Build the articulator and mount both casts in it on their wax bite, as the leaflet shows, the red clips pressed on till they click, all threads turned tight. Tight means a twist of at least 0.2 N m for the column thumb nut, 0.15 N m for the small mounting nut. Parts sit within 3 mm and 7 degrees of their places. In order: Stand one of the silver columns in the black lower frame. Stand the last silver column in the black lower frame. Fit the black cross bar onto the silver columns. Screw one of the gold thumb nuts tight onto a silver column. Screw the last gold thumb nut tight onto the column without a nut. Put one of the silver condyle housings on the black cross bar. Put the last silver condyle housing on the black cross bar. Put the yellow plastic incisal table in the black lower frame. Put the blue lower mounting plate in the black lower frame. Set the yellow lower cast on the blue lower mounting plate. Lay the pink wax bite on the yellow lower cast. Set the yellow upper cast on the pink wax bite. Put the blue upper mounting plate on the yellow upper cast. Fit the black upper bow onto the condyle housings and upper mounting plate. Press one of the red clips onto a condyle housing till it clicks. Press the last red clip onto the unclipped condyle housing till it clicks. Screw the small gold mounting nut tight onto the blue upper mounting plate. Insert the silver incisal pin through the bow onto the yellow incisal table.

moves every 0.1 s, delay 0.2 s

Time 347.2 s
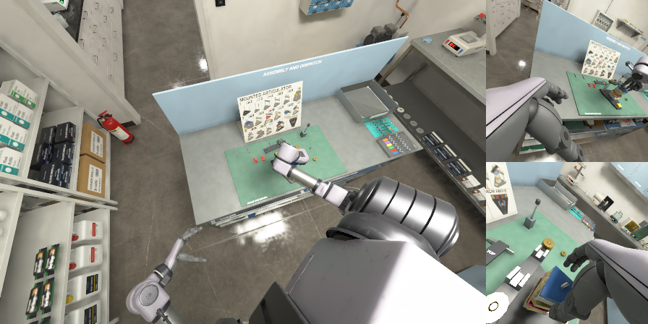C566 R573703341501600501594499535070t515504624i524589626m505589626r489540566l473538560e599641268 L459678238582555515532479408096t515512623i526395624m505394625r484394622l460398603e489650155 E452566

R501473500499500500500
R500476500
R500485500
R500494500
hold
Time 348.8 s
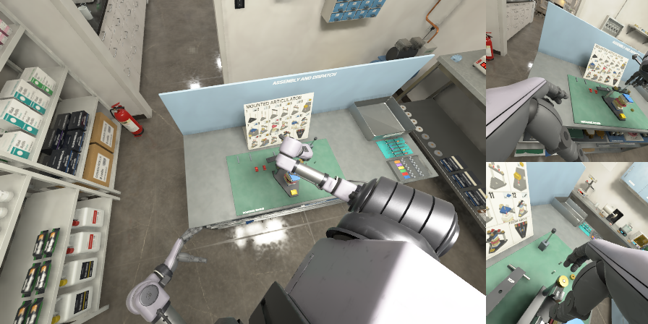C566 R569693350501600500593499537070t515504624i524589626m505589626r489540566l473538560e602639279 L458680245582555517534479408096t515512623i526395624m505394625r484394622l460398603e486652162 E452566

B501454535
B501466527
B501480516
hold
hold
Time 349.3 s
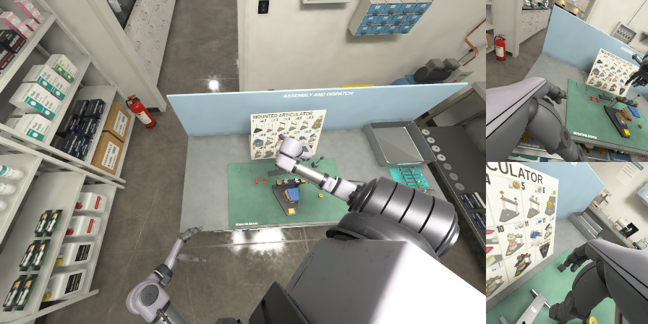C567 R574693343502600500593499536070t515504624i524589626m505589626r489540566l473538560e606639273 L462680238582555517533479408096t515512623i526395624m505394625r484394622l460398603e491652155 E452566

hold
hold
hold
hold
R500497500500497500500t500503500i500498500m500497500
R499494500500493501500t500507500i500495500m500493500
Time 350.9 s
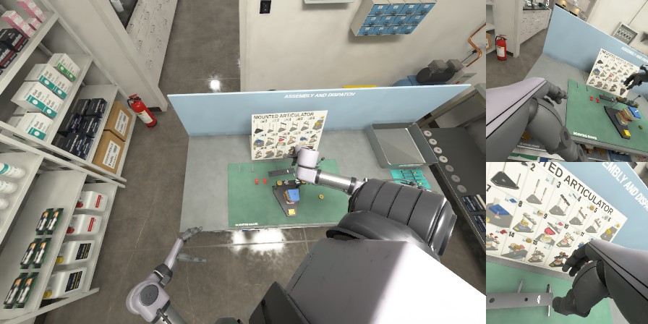C566 R567696343499600491531509595047t515515624i523577626m505577625r489540566l473538559e621621274 L457678241582555516532479408096t515512623i526395624m505394625r484394622l460398603e487650159 E452566

R496511498497453500500
R496510499497454500500
R496510498498455500500
R497509499499456500500l500500499
R496509498500459501500
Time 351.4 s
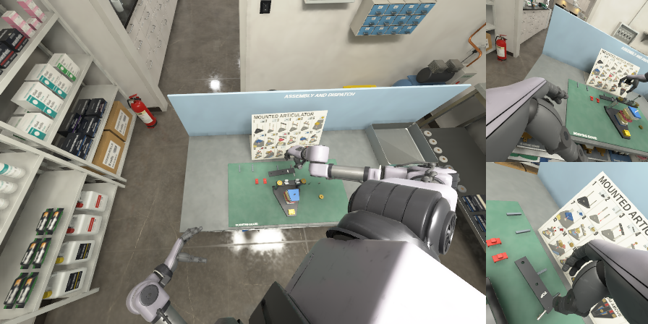C566 R565703341510599487443516581047t515516624i523578626m505578625r489540566l473538560e628608284 L457678241582555516532479408096t515512623i526395624m505394625r484394622l460398603e487650159 E452566

R497508499500460501500
R498508498499461500500
R498508499499461500500
R497509498499460501500
R497509498499457503500
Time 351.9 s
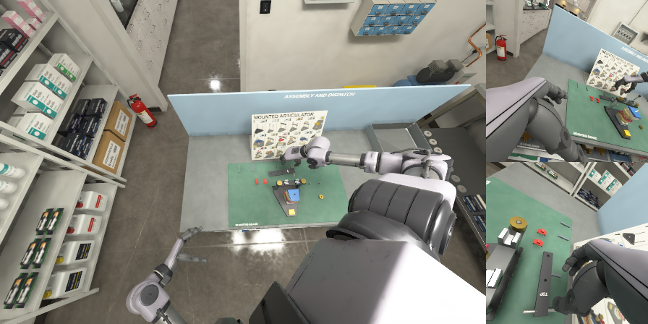C566 R564707341516599496405516528047t515516624i523578626m505578625r489540566l473538559e626605293 L457678241582555516532479408096t515512623i526395624m505394625r484394622l460398603e487650159 E452566

R496509497498454503500
R496510497498453504500
R496511497497453504500
R498512498496452503500
R497512499496453502500
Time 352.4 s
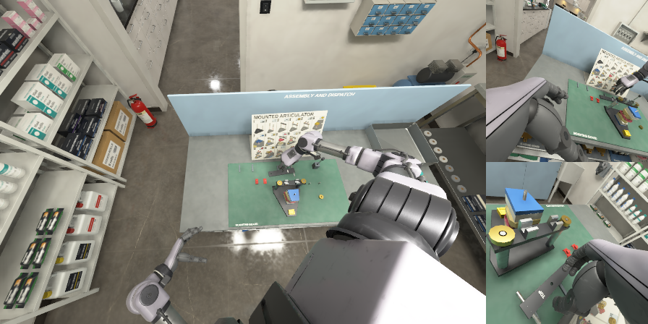C566 R562713340509599507416511447047t515516624i523578626m505578625r489540566l473538559e616616297 L457678241582555516532479408096t515512623i526395624m505394625r484394622l460398603e487650159 E452566

R496514498495452502500
R497514498494455501500
R497514498494458500500
R497513499495464499500
R497511499497474499500
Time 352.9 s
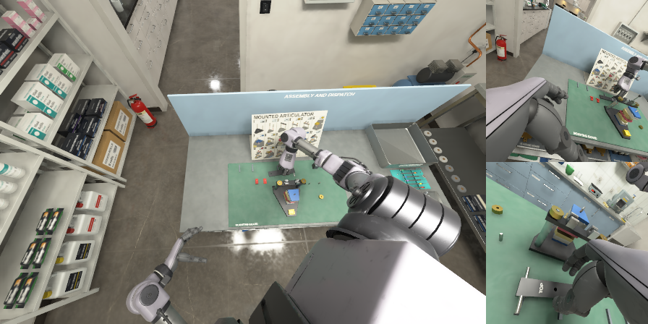C566 R561720339499600503482502402047t515516624i523578626m505578625r489540566l473538559e593634297 L457678241582555516532479408096t515512623i526395624m505394625r484394622l460398603e487650159 E452566

R498509500498483499500
R500507500499491498500
R499505500
R500503500
R500501500
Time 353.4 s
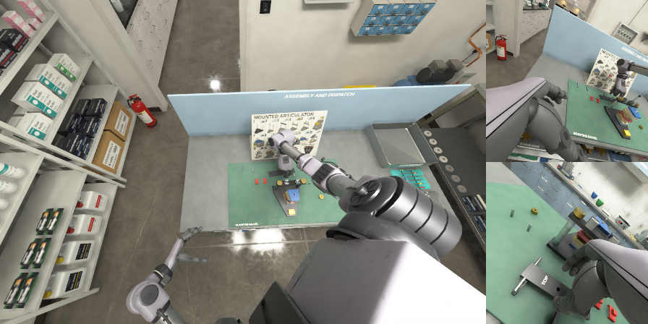C566 R560725339500600498517498401047t515516624i523578626m505578625r489540566l473538559e576640297 L457678241582555516532479408096t515512623i526395624m505394625r484394622l460398603e487650159 E452566

hold
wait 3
R499500500
hold
hold
hold
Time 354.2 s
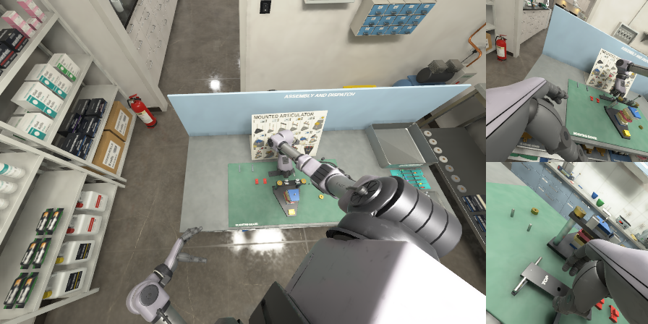C566 R560725339501600498517498401047t515516624i523578626m505578625r489540566l473538559e575640297 L457678241582555516532479408096t515512623i526395624m505394625r484394622l460398603e487650159 E452566

R500506500
R499512500
R499514500
R500512500
R500509500
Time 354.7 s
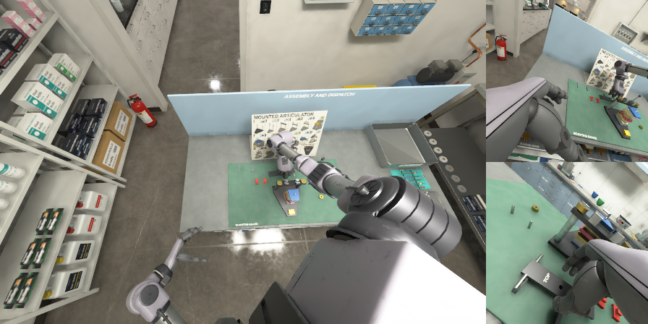C566 R560728339500600498517498401047t515516624i523578626m505578625r489540566l473538559e572641297 L457678241582555516532479408096t515512623i526395624m505394625r484394622l460398603e487650159 E452566

R500506500
R500504500
hold
hold
hold
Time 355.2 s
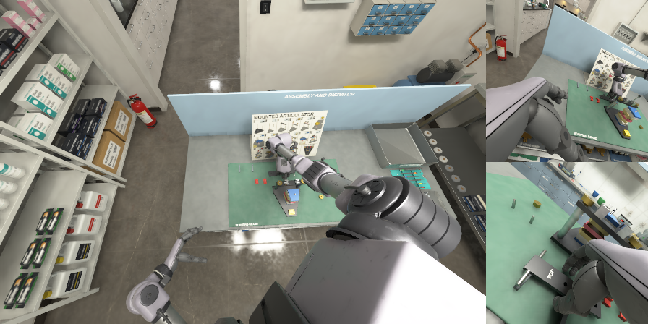C566 R559732338501600498517498401047t515516624i523578626m505578625r489540566l473538559e567641299 L457678241582555516532479408096t515512623i526395624m505394625r484394622l460398603e487650159 E452566

Rt500503500i500496500m500496500
Rt500507500i499492500m500493500
Rt500510500i499489500m500490500
Rt500511500i499494500m500489500
Rt500504500i499494500m500495500
Rt500499500i500497500m500499500
Rt501512496i499491497m500494497r500500499l500500499
